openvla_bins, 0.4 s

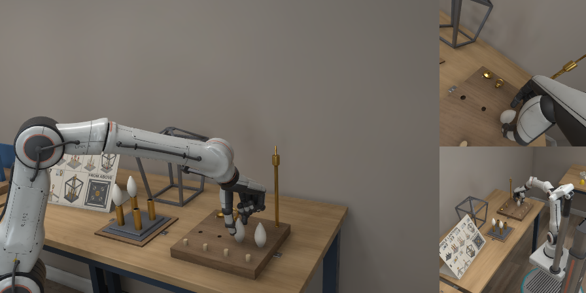R 57 232 1283, 5 95 30, 55 -28 79, 28, tips 21 32 177, 22 101 178, 9 62 105, -14 57 94, -30 55 85. Base. Camera 680, -6 -95 -31

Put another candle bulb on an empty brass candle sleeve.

128 139 132 128 128 128 30 128 131 128 128 124 128 128 128 128 128 128 128 128 128 128 128 128 128
